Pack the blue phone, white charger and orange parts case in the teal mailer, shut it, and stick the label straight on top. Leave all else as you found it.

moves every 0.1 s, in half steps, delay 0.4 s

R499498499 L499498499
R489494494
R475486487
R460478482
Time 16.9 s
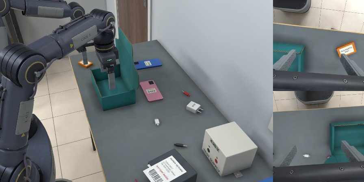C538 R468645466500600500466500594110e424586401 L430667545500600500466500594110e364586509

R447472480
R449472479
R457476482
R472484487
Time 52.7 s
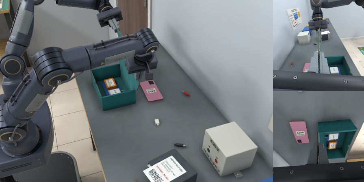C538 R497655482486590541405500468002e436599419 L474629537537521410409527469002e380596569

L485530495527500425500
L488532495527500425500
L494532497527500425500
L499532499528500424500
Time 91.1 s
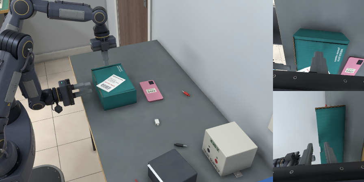C538 R445677498595500533500600501027e395602458 L460671532505599484594500533000e379599534

L499506499
hold
hold
hold
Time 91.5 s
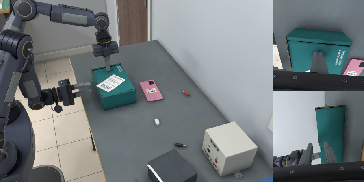C538 R445677498595500532500600500027e395602458 L461677531505598484594500533000e382601534

R506498500
R514498504
R521496505
R521496505
R520498504
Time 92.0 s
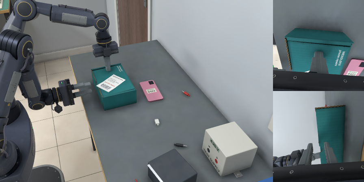C538 R445677498595500532500600500027e396602458 L461677531506598484594500533000e382601534

R518498505
R511500503
R507500502
hold
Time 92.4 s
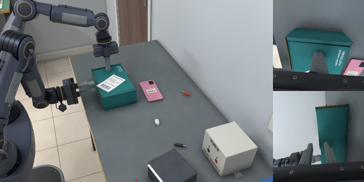C538 R449677499595500532500600500027e397602457 L461677531506598484594500533000e382601534

hold
R501498499499500499473
hold
R501498499500500500500
hold
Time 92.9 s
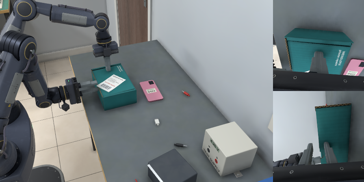C538 R452677500595500532500600500027e399603457 L462677531506598484594500533000e382601534

hold
hold
hold
hold
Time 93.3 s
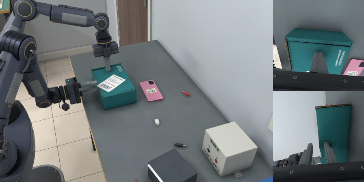C538 R452677500595500533500600500023e399603457 L462677531506598484594500533000e382601534

hold
hold
R500494500
R500488500
